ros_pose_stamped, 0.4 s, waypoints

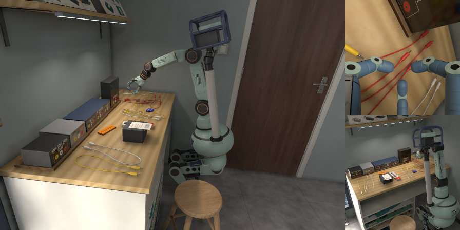R 556 -93 84, 56 1 -83, 43 -86 28, 32, tips 0 -24 133, 21 12 133, -21 12 133. Base. Camera 157 1449 569, 4 -92 -39, -99 -7 7
pose: {position: {x: 0.5558, y: -0.0928, z: 0.0840}, orientation: {x: 0.921, y: 0.257, z: 0.281, w: 0.075}}
gripper: {position: 0.0320}
thumb: {thumb_x: 0.0000, thumb_y: -0.0240, thumb_z: 0.1327}
index: {index_x: 0.0209, index_y: 0.0119, index_z: 0.1326}
middle: {middle_x: -0.0209, middle_y: 0.0118, middle_z: 0.1326}
base: {forward: 0.0000, left: 0.0000, turn_left: 0.000}

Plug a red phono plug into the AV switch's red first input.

pose: {position: {x: 0.5798, y: -0.1098, z: 0.0392}, orientation: {x: 0.917, y: 0.274, z: 0.282, w: 0.069}}
thumb: {thumb_x: 0.0000, thumb_y: -0.0238, thumb_z: 0.1327}
index: {index_x: 0.0205, index_y: 0.0119, index_z: 0.1329}
middle: {middle_x: -0.0206, middle_y: 0.0119, middle_z: 0.1329}
base: {forward: -0.0001, left: 0.0000, turn_left: 0.000}
